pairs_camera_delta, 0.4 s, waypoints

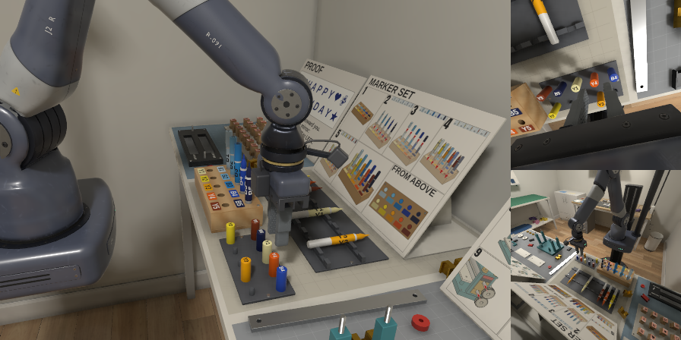R 37 102 629, -3 91 40, 28 40 -87, 26. Base. Camera 441, 2 -91 -41

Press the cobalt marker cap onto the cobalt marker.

position x=+8 y=+35 z=-21 rotation rx=-0.3 ry=+0.1 rz=-0.2 | base forward=+0 left=+0 turn_left=+0.0
